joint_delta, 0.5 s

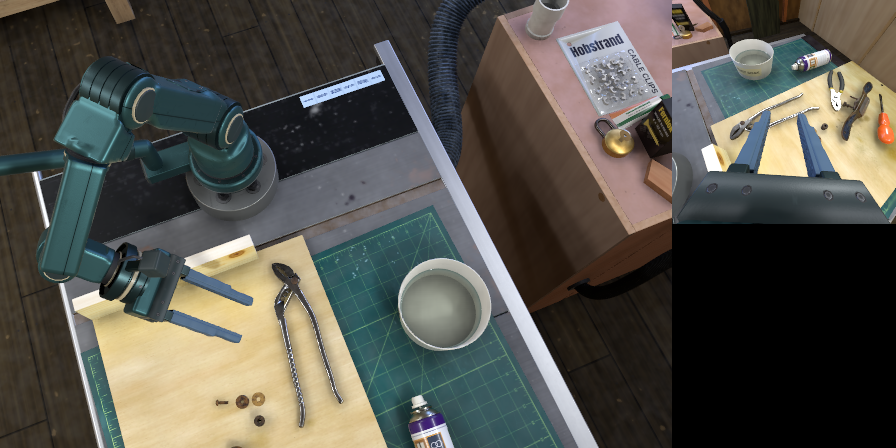R joints 49 21 105 53 77 54, 261 -60 147, 48 63 -61, 80 -59 1, 39. Camera 455 1 922, -32 13 -94, 37 93 0

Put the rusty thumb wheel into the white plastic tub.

R494759314580420477494
